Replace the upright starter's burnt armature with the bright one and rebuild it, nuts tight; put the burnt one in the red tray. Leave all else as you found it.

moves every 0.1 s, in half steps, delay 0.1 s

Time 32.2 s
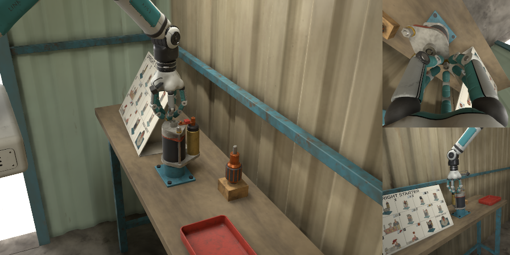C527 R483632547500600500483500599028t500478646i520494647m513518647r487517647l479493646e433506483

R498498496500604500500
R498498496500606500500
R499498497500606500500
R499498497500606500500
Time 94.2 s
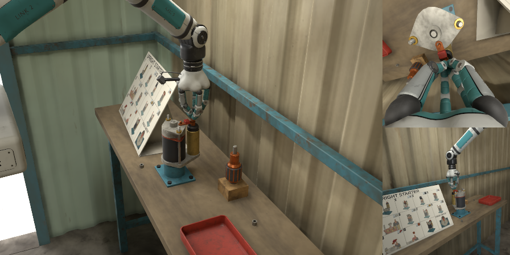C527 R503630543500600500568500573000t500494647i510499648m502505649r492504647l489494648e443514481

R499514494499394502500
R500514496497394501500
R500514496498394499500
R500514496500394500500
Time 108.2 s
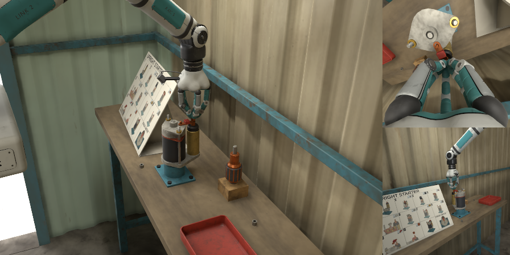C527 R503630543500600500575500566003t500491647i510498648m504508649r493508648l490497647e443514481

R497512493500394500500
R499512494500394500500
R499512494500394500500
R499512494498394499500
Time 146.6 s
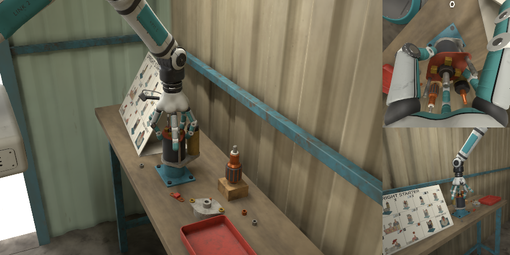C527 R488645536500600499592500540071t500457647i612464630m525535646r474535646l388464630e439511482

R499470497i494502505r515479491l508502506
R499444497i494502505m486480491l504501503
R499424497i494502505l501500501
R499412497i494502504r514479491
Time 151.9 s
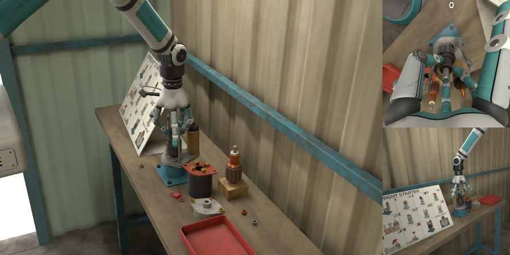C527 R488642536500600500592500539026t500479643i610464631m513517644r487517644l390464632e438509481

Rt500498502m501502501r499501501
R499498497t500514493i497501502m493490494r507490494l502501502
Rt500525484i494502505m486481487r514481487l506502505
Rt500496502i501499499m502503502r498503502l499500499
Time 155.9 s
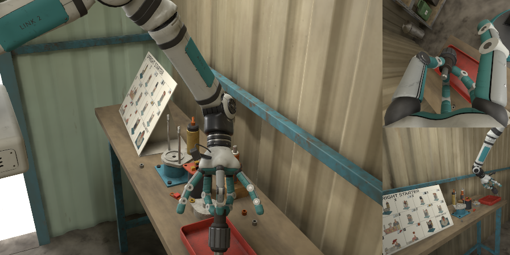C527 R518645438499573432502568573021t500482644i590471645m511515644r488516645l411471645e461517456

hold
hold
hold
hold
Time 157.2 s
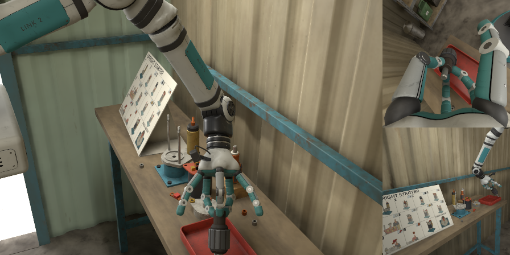C527 R518646439499572431502569572022t500482644i590471645m511515644r488516644l411471645e462519457

R497540508490500501500
R499536506491500499500m485486488
R499526506
R497518508
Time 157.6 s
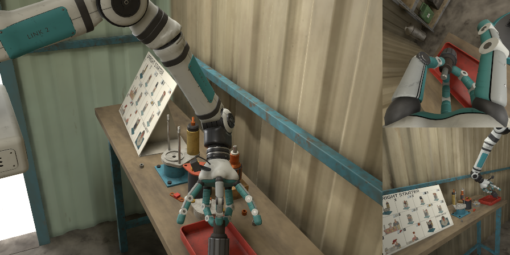C527 R518655440499568427502573568022t500482644i590471645m511515644r488516644l411471645e464529460

R498518515
R497524520
R499526521m485484487r517480484
R500526519t499519487m485482485r518478482
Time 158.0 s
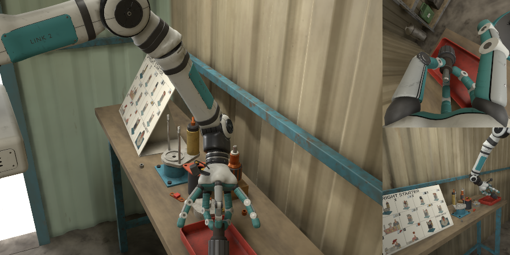C527 R518660444499568426502574568022t500484642i590471645m510517645r487517645l411471645e465535463

R499526516t499517488m484481484
R497528512503500502500t499512492m488484488r515481486
R497518505t500504499m495494497r505493496
Rt500498502m500499500r500499500
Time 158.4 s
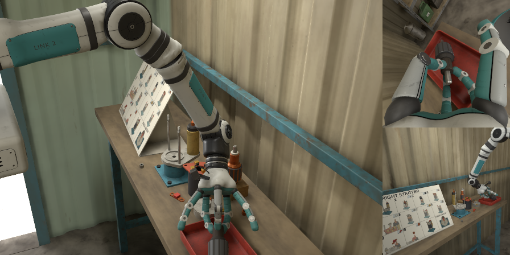C527 R518666448498567426501574567022t500488640i590471645m511519646r487520647l411471645e465542465

R499498497503498499500t500497502m500499499r500499499
Rt500497501m500499499
Rm499499498r501498498
Rt500496500m500500498r500498497
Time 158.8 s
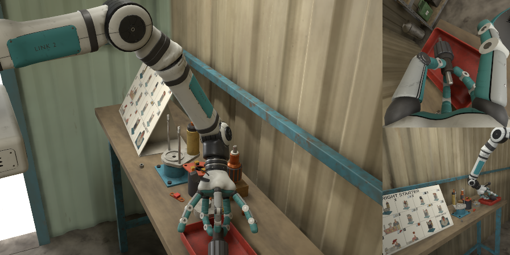C527 R518667448499568427501573568029t500485641i590471645m513521647r485524648l411471645e465542466

Rt500492502i508497496m503503498r498500497l492497496
Rt500489504i513496492m504503499r498500498l485495491
Rt500490504i513496492m504502499r499499498l484495490
R499496497t500493503i513496491m503501500l486496490
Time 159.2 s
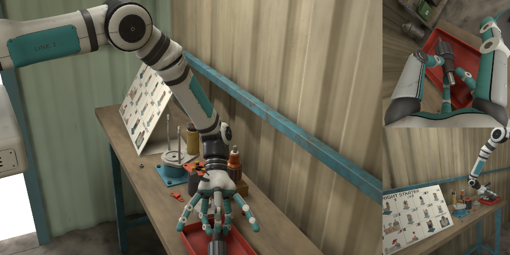C527 R518667448499568427501573568041t500477643i596469642m517525646r481526647l404469642e465542465

Ri510497493l490497493
Rt500497501i508497494m499499500l493498494
R498496499i505498495m499498500r501499500
R498480499i503499497m498499500r501500501l498499498
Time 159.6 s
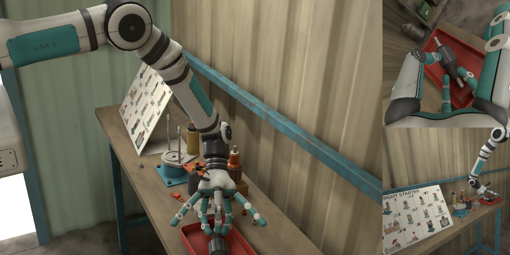C527 R518667448499568427501573568047t500470646i610465632m520527646r481525645l390464631e465542465

R498460499501502498500t500501500m499500500r500502501
R503442511508510491500t500502500m498498500r501499501
R506436528518518483500t500506498m497496499r503496499l501500501
R513436548529530473500t500501500m500500501r500500501l499500500
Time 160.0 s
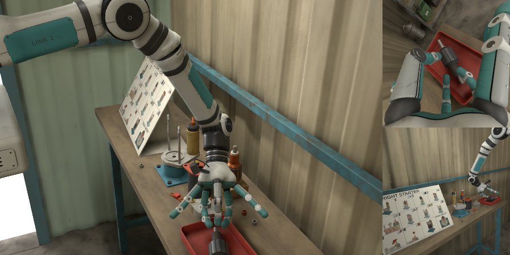C527 R518659449499570429505571570046t500470647i610464632m518526646r481526646l387463629e464534465

R517442560536540468500t500501500m500499500r501499500
R518448565541546469500t500498501i502499498
R518456563541550471500
R518460563541552476500
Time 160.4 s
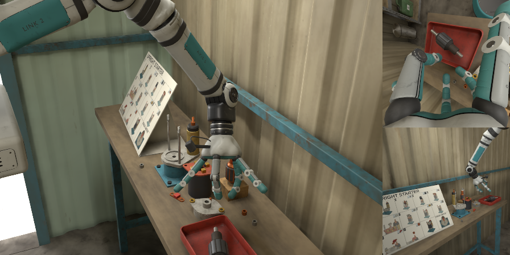C527 R522647463499586449540547579042t500472646i609465632m518524646r483524647l388464630e460519462

R518462563540554480500i504499496
R520464566541554483500
R521464572541554488500
R523464585537550493500i503499498
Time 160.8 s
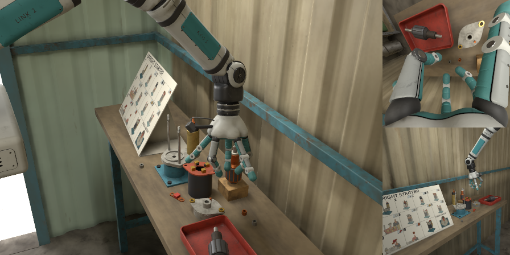C527 R526640478500597477575516564042t500471647i610464632m518524646r483524646l388464630e457511459

R525466596534544495500
R525476600521528497500i503499497
R525486596
R518504570
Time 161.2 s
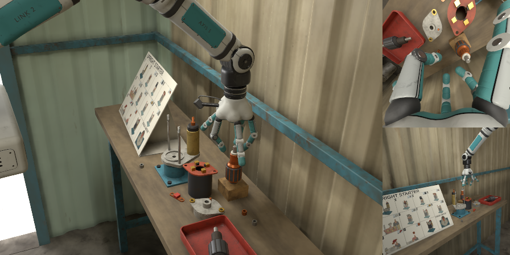C527 R531633499500600499592500540042t500471647i612464630m518524646r483524646l388464630e456512461

R507520537
R502518513
hold
hold
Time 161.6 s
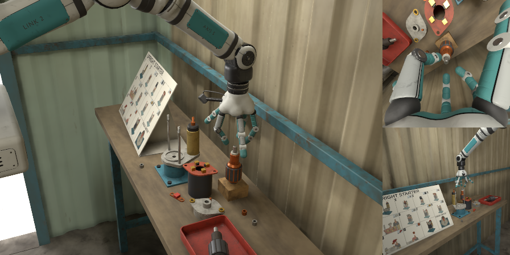C527 R534636510500600499592500539042t500471647i613463629m518523646r483524646l388464630e458520466

R500498496502500501500
R499498497
hold
hold
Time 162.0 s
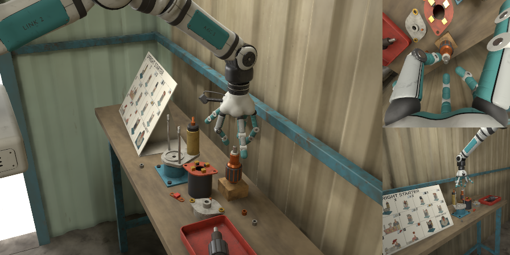C527 R534636510500600500592500539042t500471647i613463629m518524646r483524646l388464630e458521466

hold
R500520496
R500544496
R500548496
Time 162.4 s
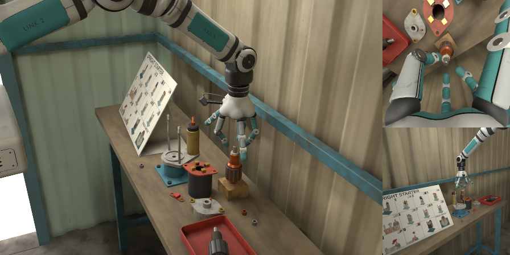C527 R534639510500600500592500539042t500471647i613463629m518523646r483524646l388464630e459522466

R499538497
R498532496
R498528496t500502500m499500500r501499500
R499516497t500505500m497497500r503496500
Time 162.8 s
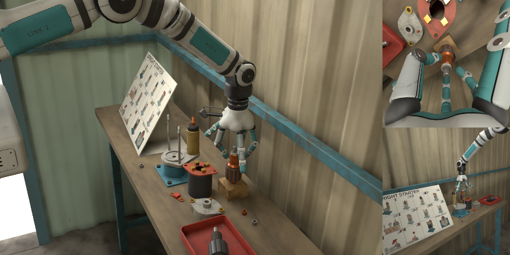C527 R534648510500600500592500539042t500471647i613463629m518524646r483524646l388464630e461528467

R499506497
Rt500505500m498497500r503496500
Rt500505500m498496500r503496500
Rt500505500m498497500r503496500
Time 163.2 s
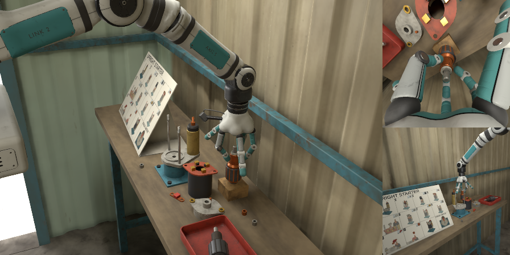C527 R534650510500600500592500539032t500477647i613463629m515521646r486520647l388464630e461529467

Rt500505500m497497500r503496500
Rt500499500m497497500r503496500
Rt500499500m497496501r500499500
Rt500502499m500499500r501499499
Rt500515493i497501502m495493495r507491494l501500500
Rt500523487i494502505m490486489r512484489l504501503
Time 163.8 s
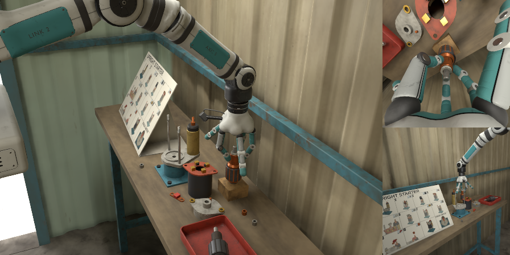C527 R534650510500600500592500539026t500479647i613463629m512517648r488516647l388464630e461529467

Rt500523485i494502505m489484488r512483488l506502505
Rt500522486i494502505l506502505
Rt500521487i494502505m489485489l504501503
Ri494502505
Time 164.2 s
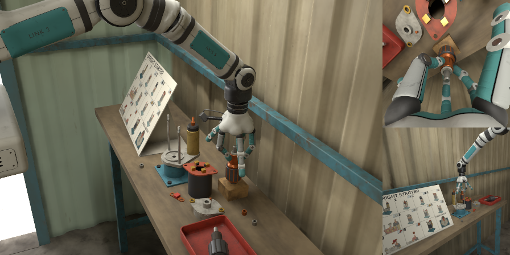C527 R534650509500600500592500539022t500482646i607465634m512516646r489516646l397467638e461529467

R498496499i494502504m488485489l501500501
Ri494502504
Ri493502504
Ri493502504
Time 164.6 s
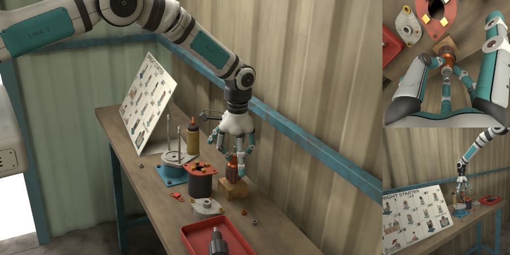C527 R534650510500600500592500539022t500482646i600468639m512516646r489516646l400467640e461529467

R499494497i493502504l501500500
Ri494502503
Rr512484489l502501501
Ri497501501l505502503
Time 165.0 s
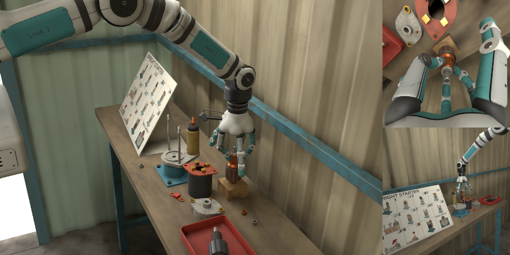C527 R534650510500600500592500539022t500482646i592470644m512516646r489515646l401468640e461529467

hold
hold
R499468497l503501502
R499442497
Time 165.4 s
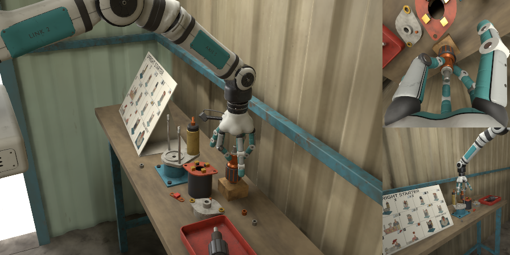C527 R534650510500600500592500539022t500482646i589471645m512516646r489515646l405469643e461529467

R494420501t500523485m487483487r514482487
R485410505t500526483m485480485r515480485
R468402513t500528480m484478483r517478482l500500499
R450400523
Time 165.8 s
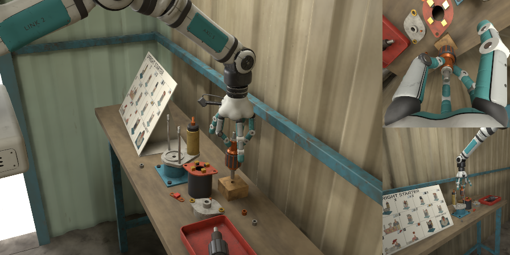C527 R533636511500600500592500539022t500482646i589471645m512516646r489515646l407470644e457519466

R438402532l500500499
R431404535l503501501
R426412539
R421420540
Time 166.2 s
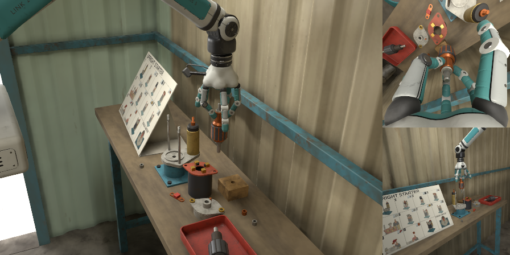C527 R520616517500600500592500539022t500483646i589471645m512516646r489515646l408470644e447503466

R414434543
R411450546
R414482543
R426518539
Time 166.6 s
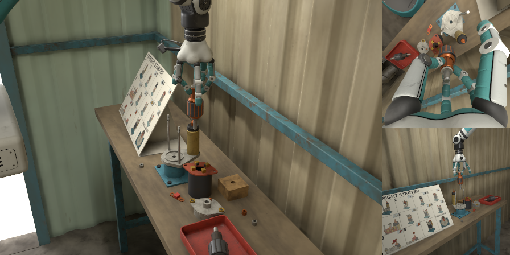C527 R502602528500600500592500539022t500483646i589471645m512516646r489515646l410471645e434492467

R444560529
R460586520
R476594509
R489582503t500527481m483478482r517478482
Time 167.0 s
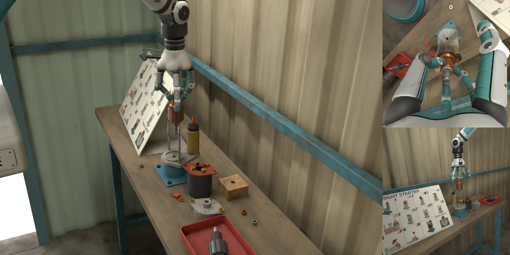C527 R489615535500600499592500539022t500483646i589471645m512516646r489515646l411471645e432495472

R495560497
R498538496
R498516496
hold
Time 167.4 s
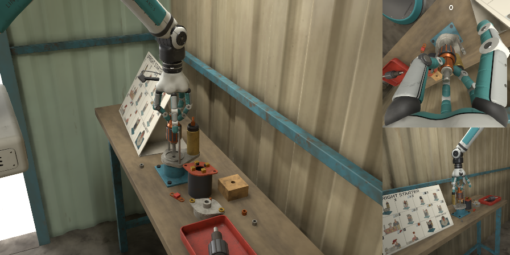C527 R488630536500600500592500539022t500483646i589471645m511516646r489515646l411471645e435502477

hold
hold
hold
hold
hold
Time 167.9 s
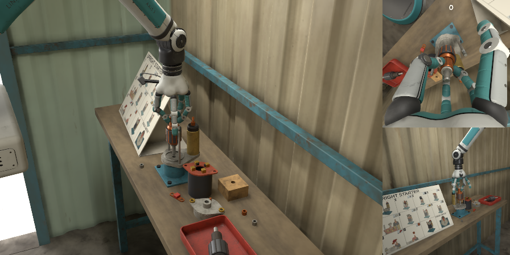C527 R488631536500600500592500539022t500483646i589471645m511516646r489515646l411471645e435502477

hold
R500494496
R500496496
R500496496
R499498497
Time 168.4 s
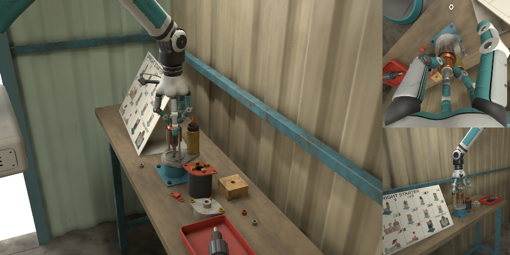C527 R488632536500600500592500539022t500483646i589471645m511516646r489515646l411471645e436503477

R498502496r518479482
R498504496
R499502497
R499502497
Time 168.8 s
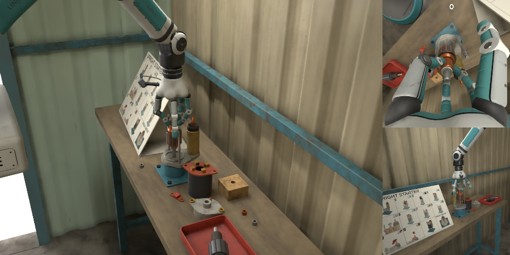C527 R488634535500600500592500539022t500483646i589471645m511516646r489515646l411471645e436503478

R499502497
R498502496
R499502497
R499502497
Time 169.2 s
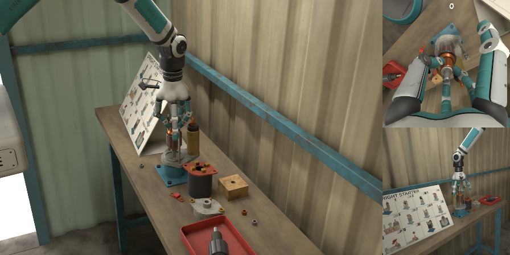C527 R488636535500600500592500539022t500483646i589471645m512516646r489515646l411471645e437505479

R499502497
R498502496
R498502496
R499502497
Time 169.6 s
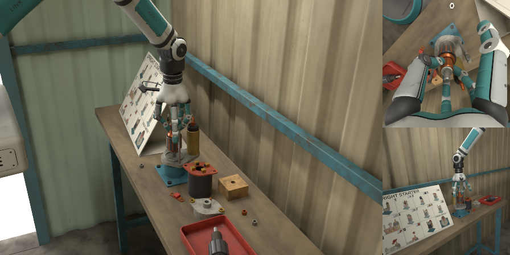C527 R488638535500600500592500539022t500483646i589471645m512516646r489515646l411471645e437506479

R499504497t500527482m482478481r518479482
R499502497
R498502499
R498502499
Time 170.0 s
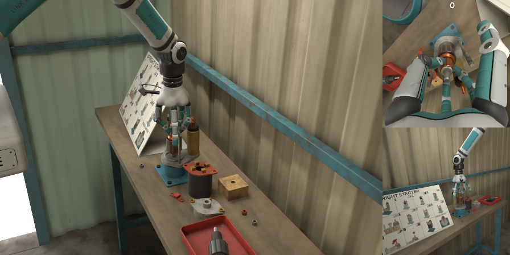C527 R488640536500600500592500539022t500483646i589471645m511517646r489515646l411471645e438507480

R498504496
hold
R499496497
hold
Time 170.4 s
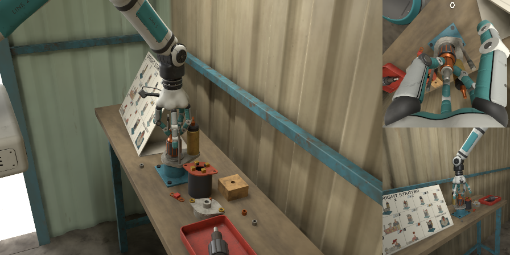C527 R488642536500600500592500539022t500483646i589471645m511517646r489515646l411471645e438508480

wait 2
R499496497t500514492m490488492r510489492
R499494497t500501500m500499500r500499500
Rt500499500m500501500r500501500
Rm500501500r500501500
Rt500500499m500501499r500501499
